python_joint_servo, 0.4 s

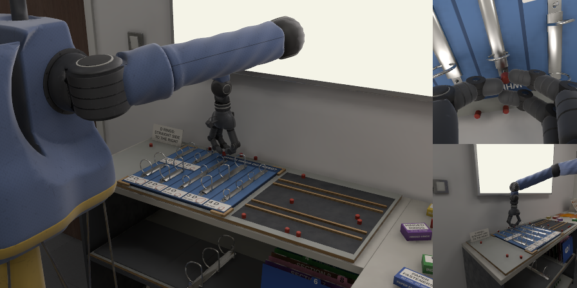R joints 98 25 -114 94 -69 2 84, 818 -97 838, 6 -2 -100, 27 96 0, 0, tips 0 -13 159, 15 14 162, -15 2 157. Torso joints 684. Base. Camera -736 -1113 1599, 77 52 -36, 56 -83 -1
arm.servo_j([1.707, 0.429, -1.984, 1.633, -1.204, 0.029, 1.472])
arm.gripper.move(0.000)
arm.move_thumb(0.000, -0.013, 0.159)
arm.move_index(0.015, 0.014, 0.162)
arm.move_middle(-0.015, 0.002, 0.157)
torso.move(0.684)
base.move(0.000, 0.000, 0.000)

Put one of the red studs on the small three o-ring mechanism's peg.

arm.servo_j([1.693, 0.435, -1.985, 1.628, -1.192, 0.017, 1.471])
arm.move_thumb(0.000, -0.006, 0.154)
arm.move_index(0.015, 0.000, 0.154)
arm.move_middle(-0.015, 0.001, 0.157)
